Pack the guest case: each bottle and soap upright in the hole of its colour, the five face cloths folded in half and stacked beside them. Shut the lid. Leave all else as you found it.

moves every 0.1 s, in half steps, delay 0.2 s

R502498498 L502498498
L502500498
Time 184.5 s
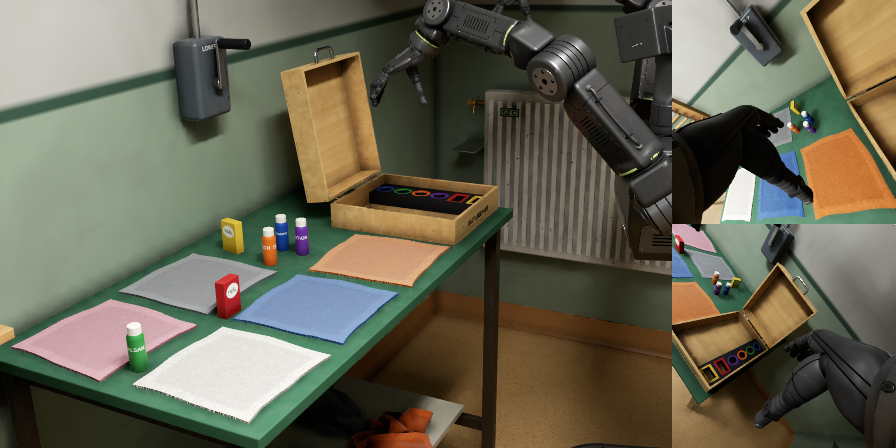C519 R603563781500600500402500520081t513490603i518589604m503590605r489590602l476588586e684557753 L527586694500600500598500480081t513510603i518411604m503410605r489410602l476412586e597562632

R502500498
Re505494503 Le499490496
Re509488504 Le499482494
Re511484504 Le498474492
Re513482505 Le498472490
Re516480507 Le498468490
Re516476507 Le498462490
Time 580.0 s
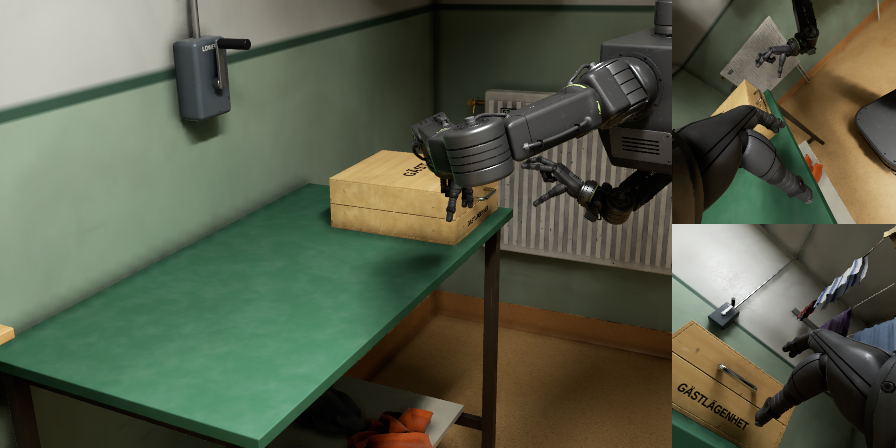C519 R608647732414531540473405515081t513490604i520588605m505589606r491534555l482533550e711618740 L554635656500600500451500413081t513510603i520412605m506411605r492466556l482468550e549581565

Li500499500
hold
hold
hold
hold
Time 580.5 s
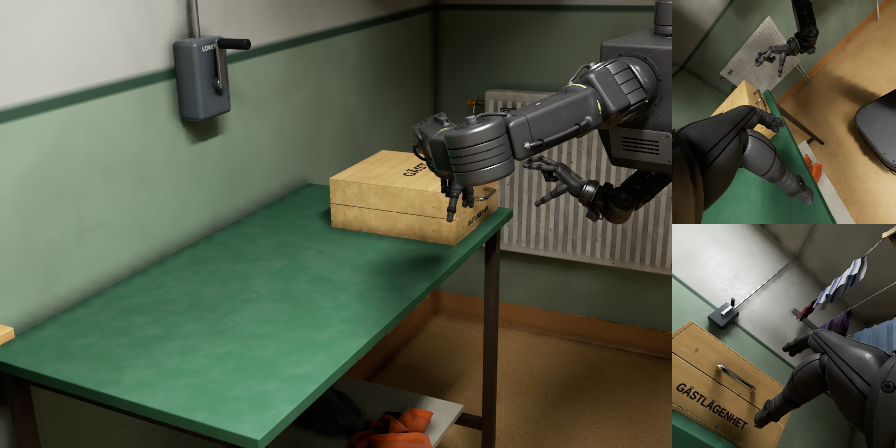C519 R608647732414531540473405515081t513490603i520587605m506590606r491534555l482533550e711618740 L554635656500600500451500413081t513511603i520412605m506411605r492466556l482468550e549581565

hold
hold
hold
hold
hold
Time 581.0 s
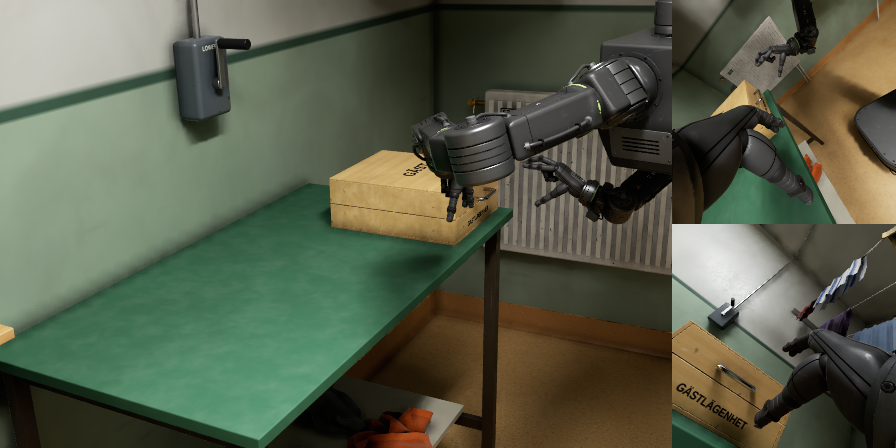C519 R608647732414531540473405515081t513490603i520587605m506590606r491534555l482533550e711618740 L554635656500600500451500413081t513511603i520412605m506411605r492466556l482468550e549581565

done
